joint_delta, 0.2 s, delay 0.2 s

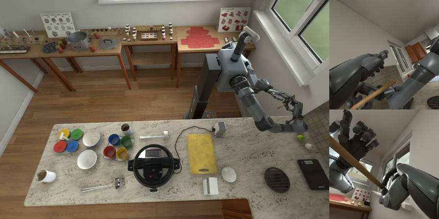R joints 32 78 -57 83 13 87 77, 491 -260 269, -16 92 -36, 23 39 89, 0, tips 17 32 108, 25 54 109, 6 44 67, -13 42 60. L joints 50 11 -73 105 -36 -29 98, 373 -324 320, 21 -85 -47, -39 37 -84, 0, tips 67 -95 79, 27 -81 104, 6 -85 111, -16 -79 106. Torso joints 775. Base. Camera -487 -917 1272, -1 51 -86, 100 -1 -1

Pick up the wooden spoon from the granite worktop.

R498502501501501499498499t501502499i500497498m500500499r500500500 L501502501502503504500500i500500500m500501500r500500500 B500500500
